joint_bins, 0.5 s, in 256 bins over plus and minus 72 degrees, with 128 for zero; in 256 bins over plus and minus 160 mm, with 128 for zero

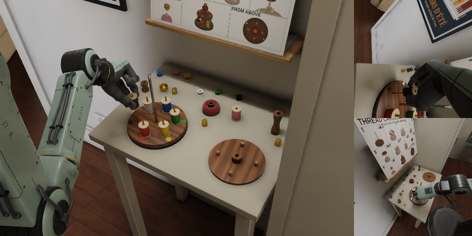R joints -42 -12 118 -13 -65 -18, 432 247 119, 32 -24 -91, 61 79 0, 23, tips 19 35 148, 31 76 150, 8 77 150, -13 52 68. Torso joints 787. Camera 41 -454 800, 44 56 -70, 74 -67 -8

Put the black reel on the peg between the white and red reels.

128 128 126 128 131 129 16 128 128 128 128 128 128 128 128 128 128 128 128 128
